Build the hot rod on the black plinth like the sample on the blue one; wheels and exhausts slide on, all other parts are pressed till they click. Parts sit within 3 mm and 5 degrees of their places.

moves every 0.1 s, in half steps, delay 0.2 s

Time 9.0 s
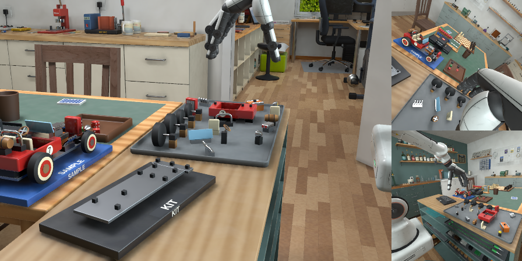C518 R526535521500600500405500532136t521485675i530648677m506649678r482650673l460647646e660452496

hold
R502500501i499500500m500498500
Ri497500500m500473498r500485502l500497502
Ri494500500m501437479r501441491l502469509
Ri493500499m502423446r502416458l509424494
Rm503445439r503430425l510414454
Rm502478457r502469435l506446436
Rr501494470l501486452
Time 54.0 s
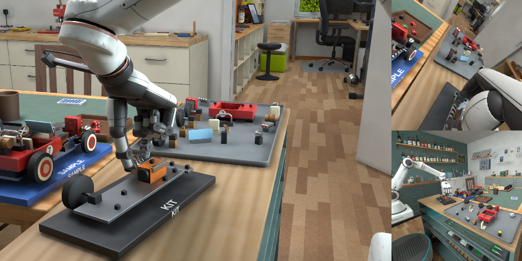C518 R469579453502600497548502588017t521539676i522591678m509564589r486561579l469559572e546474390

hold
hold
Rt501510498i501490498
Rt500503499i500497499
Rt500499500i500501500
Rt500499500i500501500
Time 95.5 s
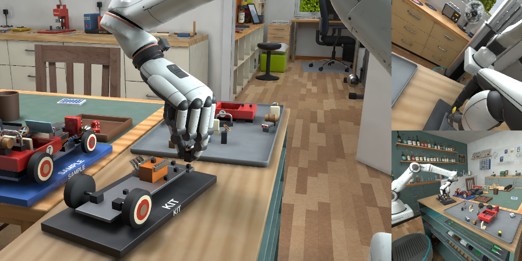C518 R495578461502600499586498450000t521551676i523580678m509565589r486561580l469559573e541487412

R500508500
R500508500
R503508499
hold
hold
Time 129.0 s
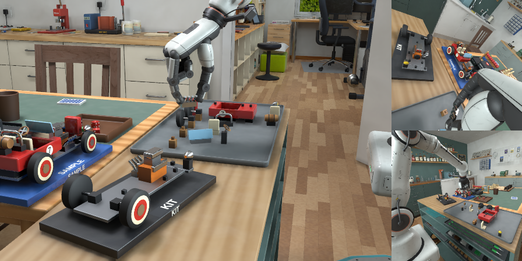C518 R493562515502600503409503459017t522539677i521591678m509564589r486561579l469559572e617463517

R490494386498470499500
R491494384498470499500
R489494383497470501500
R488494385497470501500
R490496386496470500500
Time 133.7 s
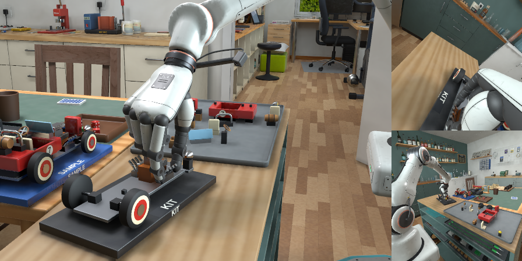C518 R484581444500600503451502413023t521535677i521595678m509564589r486560580l469559573e590479498

Rm500500508r500499506l501498505
Ri500501500m500500509r500500504l501497505
Rm500500503r500500503l501498504
Rm500500503r500500503
Rm499500503r500500503l501500503
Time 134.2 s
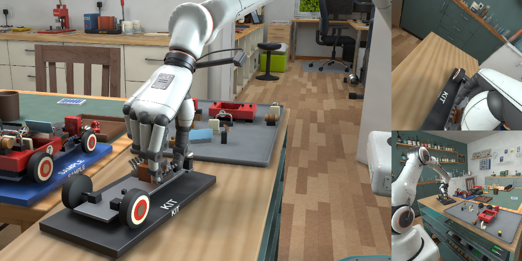C518 R484581444500600503451502413029t521532677i522601678m509563600r486557588l469555580e590479498

R502496501r500500503
R502484501m500500503r500500503l500501502
R502470501t500497500i500502500
R502450501t500491500i500508500m500500502
R503438503t500486500i500513500m500499502
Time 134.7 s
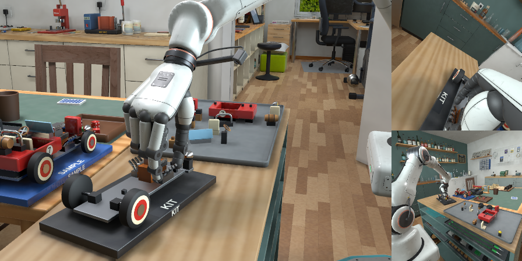C518 R484579444500600503451502413029t521532677i522602678m509562603r486557593l470555584e590479498

R506432513t500483500i500516500
R510440530t500483500i500517500
R515456554498498499500t500483500i500516500
R523476576498494499500t500489500
R530490598501494498500
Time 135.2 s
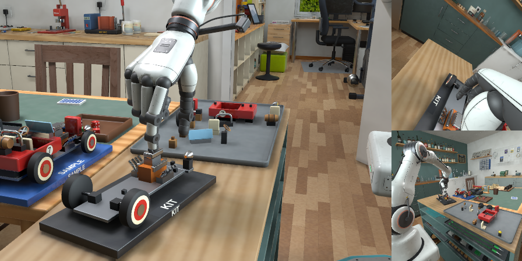C518 R486563450499600502451501413065t521508677i522626678m509562606r486557593l470555584e596474502

R532494608501494498500
R534496615501494498500
R534500615501494498500
R534504613501494498500
R535504617501494498500
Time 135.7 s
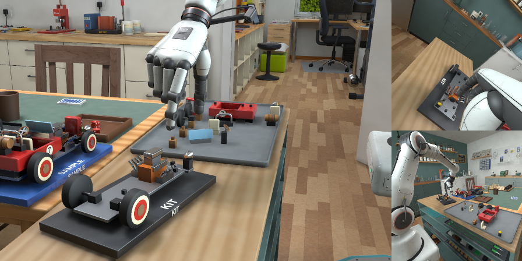C518 R494561478498600501456500410073t521502677i522630678m509561606r486557593l470555584e604468512

R534504615
R534504615501494496500
R535506616501494496500
R533508617501494498500
R534508615501494498500
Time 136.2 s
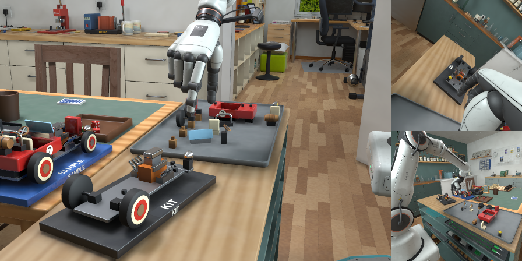C518 R502562506498600501461500408073t521502677i522630678m509561606r486557593l470555584e608467519

R533508617501494496500
R532510614501494496500
R532512614501494498500
R534512615501494498500
R535512616503494497500
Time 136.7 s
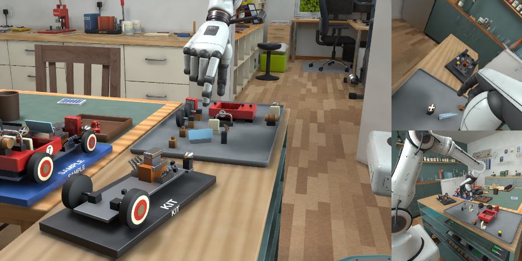C518 R511565537498600500466499406073t521502677i522631678m509561606r486557593l470555584e608468528

R533512617503494497500
R532512614501494498500
R534514615501494498500
R532514608501494498500
R526516590
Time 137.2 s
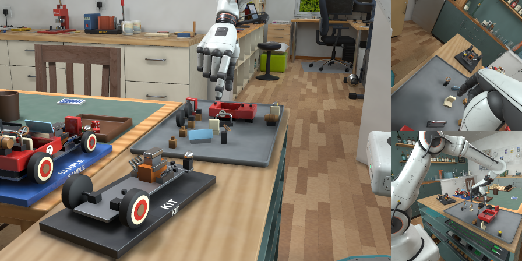C518 R520568572498600499471499404073t521502677i522631678m509561606r486557593l470555584e604475544

R521516571503496499500
R514514546
R510514530
hold
R501502503
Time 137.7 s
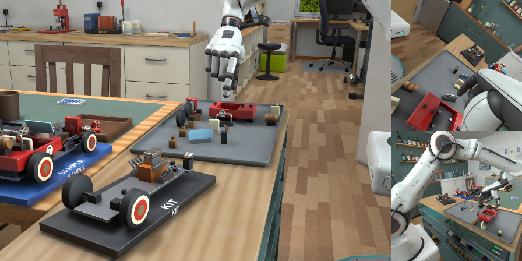C518 R525572588499600499474499403073t521502677i522631678m509561606r486557593l470555584e602481553

hold
hold
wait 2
R501498496
hold
hold
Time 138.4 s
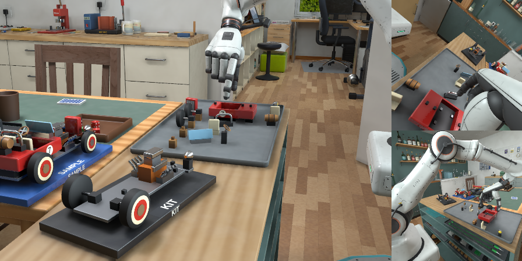C518 R525573589499600500474500403073t521502677i522631678m509561606r486557593l470555584e602481553

hold
R501512498
R501524496501502498500
R503530497
R503528499500500500500
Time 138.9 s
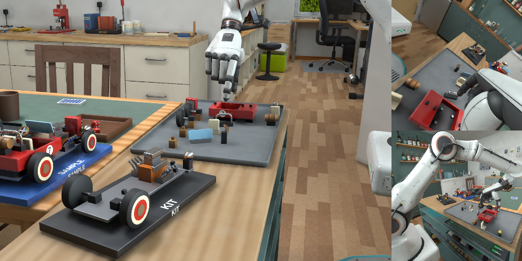C518 R525575589500600500474500404073t521502677i522631678m509561606r486557593l470555584e601482554

R503530499
R501532498
R501526498
R500518500
R502512501
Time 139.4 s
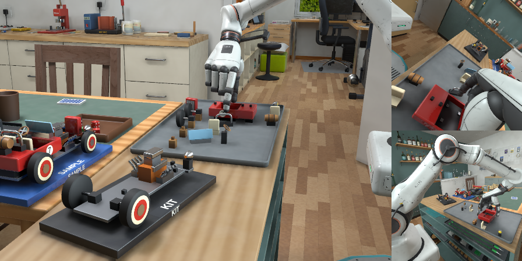C518 R525584589500600500474500404073t521502677i522631678m509561606r486557593l470555584e599484555

R503508499
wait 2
Rt500503500i500498500
Rt500505500i500496500
Rt500505500
Rt500505500i500496500
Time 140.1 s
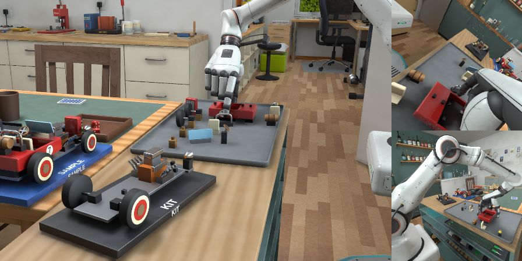C518 R526586589500600500474500404071t521503677i522629678m509561606r486557593l470555584e599484556

Rt500505500i500496500
Rt500505500i500496500
Rt500504500i500496500
Rt500499500i500496500
Rt500499500i500496500
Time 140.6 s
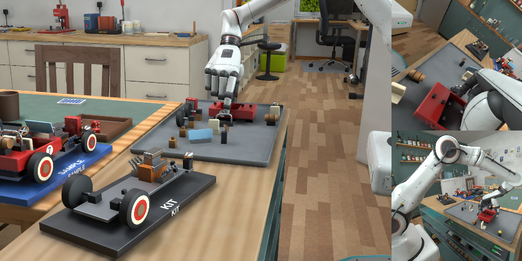C518 R526586589500600500474500404061t521510677i522624678m509561606r486557593l470555584e599484556

Rt500508500i500493500m500500499
Rt501524499i501479499m500500496r500500497l500501497
Rt502539495i503465495m500499495r500500496l501501496
Rt502541494i503461494m500500495r500500496
R501494498t503542493i504459493m500500495r500500496l501501496
R501488498m500500495r500500496
R501478498m500500496r500501496l501501497
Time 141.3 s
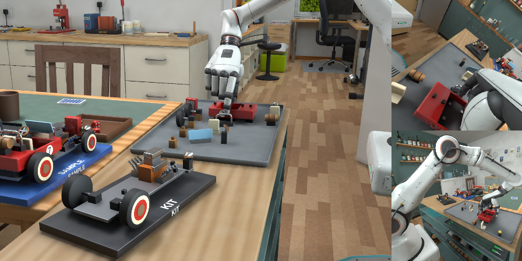C518 R526586589500600500474500404056t521513677i521620678m509561600r486557589l470556580e599484555

R503472499m500500496r500501496l500501497
R503466499m500500496r499501496l500501497
R500466500m500500496r499501496l500501497
R500478500
Rm500502498r500501497l500501498
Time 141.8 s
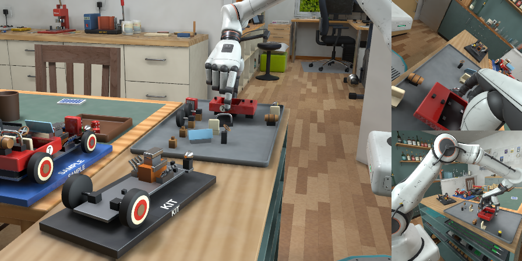C518 R526580589500600500474500404055t521514677i522620678m509561593r486558583l470558575e601483554

hold
Rm500502498r500502498
R501494496
R499482487500504500500
R492470473500508500500
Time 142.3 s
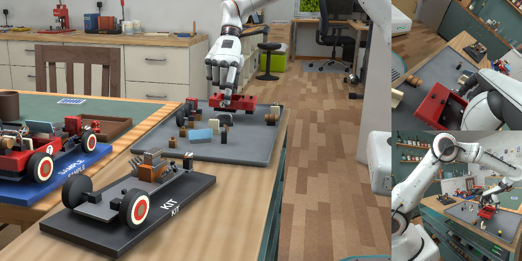C518 R525579589500600500474500404057t521514677i522620678m509564589r486560580l469559573e601483554

R482460449500516500500
R474458425498524499500
R468462407500530500500
R465470395500534500500
R462474390500534500500
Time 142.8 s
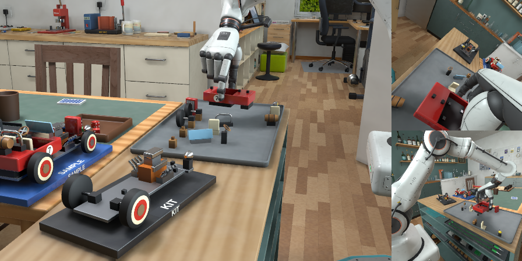C518 R521571576500600500460500408057t521514677i522620678m509564589r486560579l469559573e604476547

R462476392499534502500
R462476392497536501500
R460476389497536501500
R462476390499534502500
R462478392499534504500
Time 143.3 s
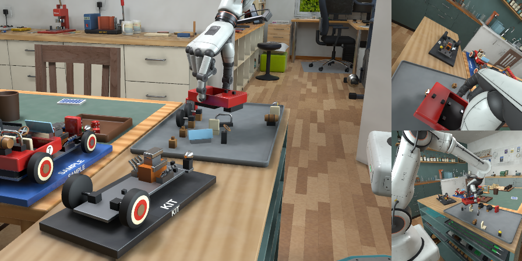C518 R510565547502600500432501427057t521514677i523620678m509564589r486560579l469559573e612467531

R462478392499536504500
R462478392499536502500
R463478394499534502500
R465480400499532504500
R466482402499532504500
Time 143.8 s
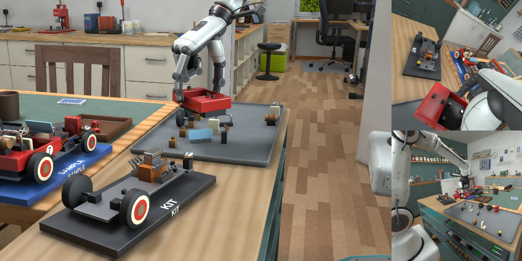C518 R497560514503600499410502456057t521514677i523620678m509564589r486560579l469559573e620462517

R467482405499530504500t504541493i502458493
R467484411499528504500
R468484414499528502500
R468484414499528502500
R469488412499530502500
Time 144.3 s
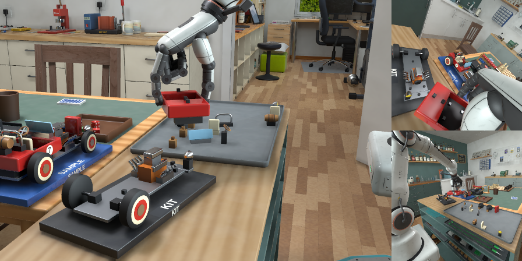C518 R488556489502600498401501483057t523514677i520620678m509564589r486560579l469559573e618463510

R468496409499530502500
R465498404499530502500
R464498397499534502500
R463498394499534502500
R463500394499534502500
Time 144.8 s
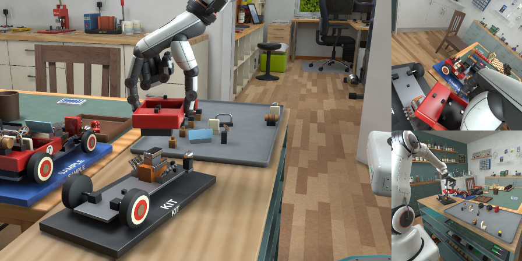C518 R478556463501600497401501513057t523513677i520620678m509564589r486560579l469559573e606468499

R464502397499534502500t501541493
R466502402499532502500
R470506415499528502500
R473516427499522502500
R480528447499516502500
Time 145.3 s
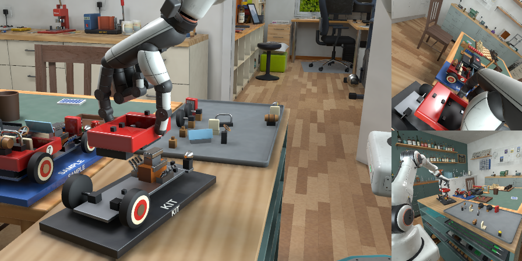C518 R467557435500600497410501543057t522513677i520620678m509564589r486560579l469559573e590486480

R487534467499510502500
R494534483499506502500
R500532496
R502526501
R502518501t500541493i505458493
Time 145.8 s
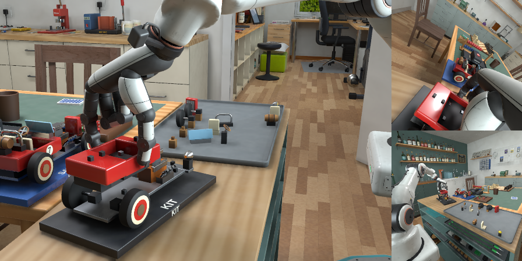C518 R464566427499600498414500552057t522513677i520620678m509564589r486560579l469559573e583498472

R502508501
hold
R504494501497500501500
hold
hold
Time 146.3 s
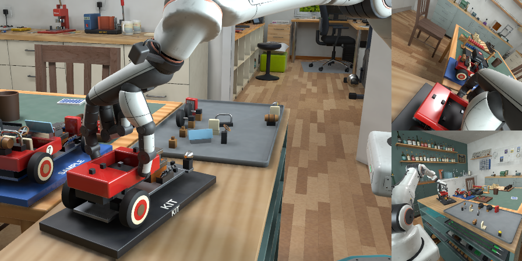C518 R464570426498600497414500551057t520514677i521620678m509564589r486560579l469559573e583498472

R500508500
R500518500499498502500
R500516500
R502504501
R502500501
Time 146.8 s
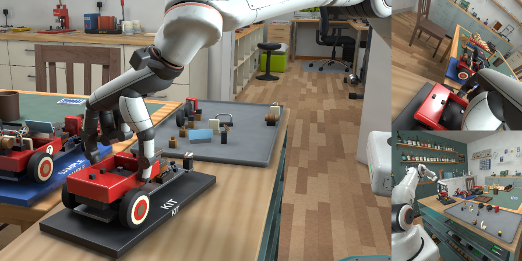C518 R463574426498600497414500550057t520514677i521620678m509564589r486560579l469559573e583498472

R504504501
R504506501
R502504501
R502500501
Rt504541493
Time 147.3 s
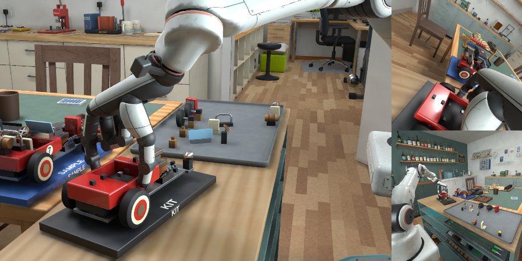C518 R464576426498600497414500550057t520514677i521620678m509564589r486560579l469559573e583498472

hold
hold
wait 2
R503494503
hold
hold
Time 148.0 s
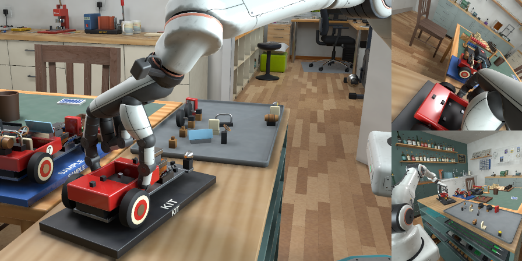C518 R464576426498600497414500550057t520514677i521620678m509564589r486560579l469559573e583498472

hold
R501500503
R503504503
R504510506
R506516507
R505524509
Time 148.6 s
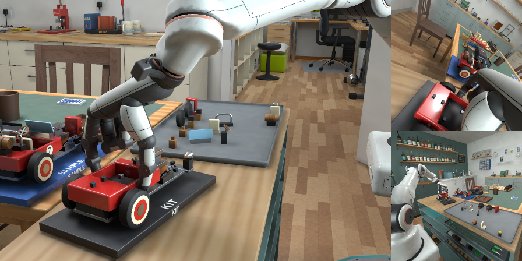C518 R464577427497600496414500550057t521513677i521619678m509564589r486560579l469559573e583497472

R507534509
R508540512t503543493i504459493
R508544512
R506544511
R507544509
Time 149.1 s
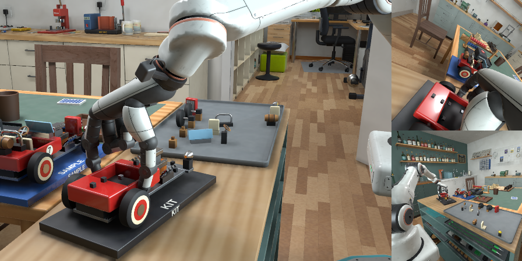C518 R464577427496600495413499550057t523513677i523619678m509564589r486560579l469559573e584496473

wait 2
R504528506
R503514503
R502502501
R500492500
R500488500
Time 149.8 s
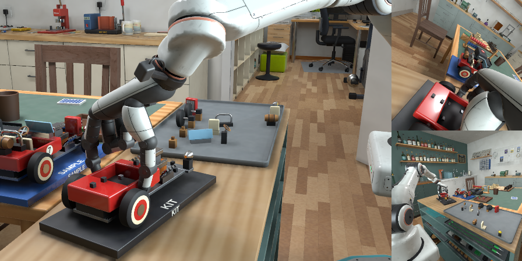C518 R464577427497600496413499550057t523513677i523619678m509564589r486560579l469559573e583497473

R500486500
R500484500
hold
hold
R500486500t501522498i501479498
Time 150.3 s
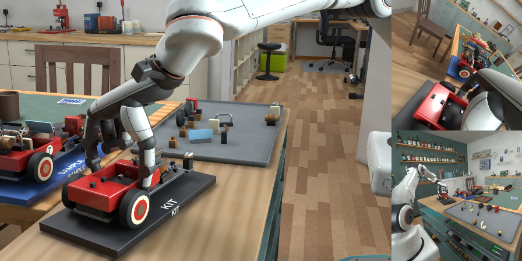C518 R464577427498600497414500551057t521513677i522619678m509564589r486560579l469559573e583498472

Rt501500500i500499500
Rt500499500i500501500
Rt500499500i500502500
R504494501t500499500i500502500
R504502501501500498500t500499500i500502500
Rt500492500i500508500m500499506r500500504l501498503
Rt500493500i500509500m500499508r500498505l501496505
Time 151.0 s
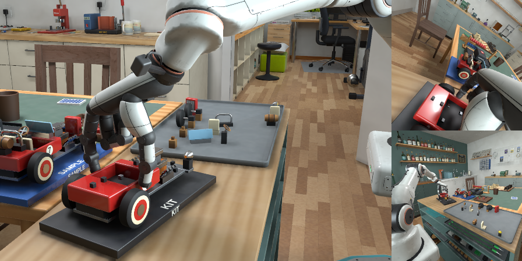C518 R463575426497600496414500550062t521509677i522622678m509564589r486560579l469559573e583497472

Rt500496500i500505500m500499508r500497510l501497508
Rm500500509l500499505
Rm500499508r500500505l500500503
Rr500500503l501500502
Rm500500503r500500503l501500502
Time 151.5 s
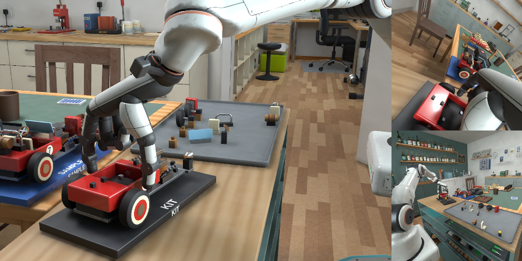C518 R464575426498600497414500550072t521503677i522630678m509562599r486557589l469556580e583498472

Rl501500503
R502490501r500500502
R502476501l500500502
R504464501t500505500i499494500
R504456501t500511500i499489500
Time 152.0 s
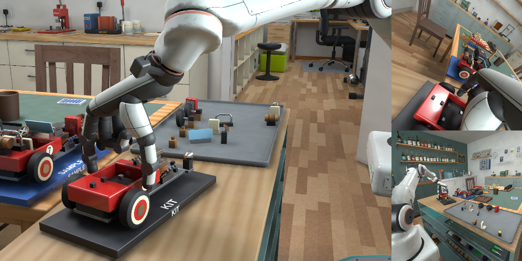C518 R463574426498600497414500550071t521503677i522629678m509562605r486558593l470556584e583498472

R506456507500498500500t500511500i500488500
R509458516500492500500t500511500i500488500
R519464533500482500500t500510500i500488500
R530470553500470500500t500510500i500488500
R541476570500462500500t500509500i500488500
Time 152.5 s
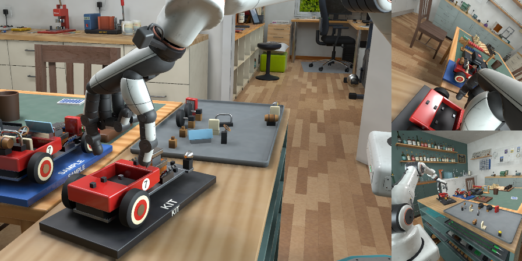C518 R464565428498600497412500548053t521515677i521616678m509562605r486558594l470556585e585494474

R546484583500456500500t500509500i500495500
R549490587498452499500t500510500i500494500
R549492587498452499500t500501500
R546494583500456500500t501511498i502483497m500500498r500500498l501500498
R543496575501460498500t500503500i500498500m499500500r500499500l501500500
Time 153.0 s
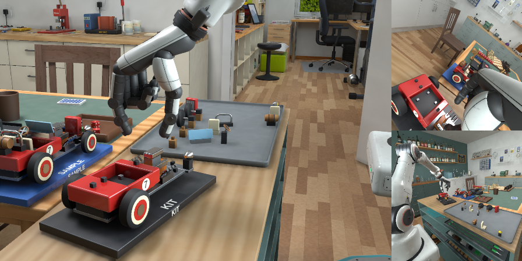C518 R475560447499600497401500513031t521530677i521602678m509562605r486558594l470556585e601473492

R538498567499464497500t501511498i501491498m500500499r500500499l500500499
R535498564499464497500t500499501i499507501m500500502r500500501l500500501
R536500562501464498500t499498501m500500501
R536502562501466498500t499496501
R536504562499466497500
